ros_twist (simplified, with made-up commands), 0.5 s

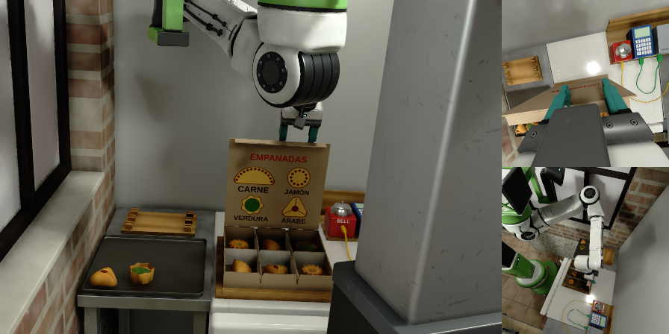R 730 -198 300, 40 -12 -91, -28 -96 1, 62. Base. Camera -514 373 696, 89 -32 -33, -32 -95 7

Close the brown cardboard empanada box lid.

twist: {linear: {x: -0.187, y: 0.053, z: -0.111}, angular: {x: 0.08, y: 0.27, z: 0.00}}
gripper: {position: 0.062}
cmd_vel: {linear: {x: 0.000, y: 0.000}, angular: {z: 0.000}}
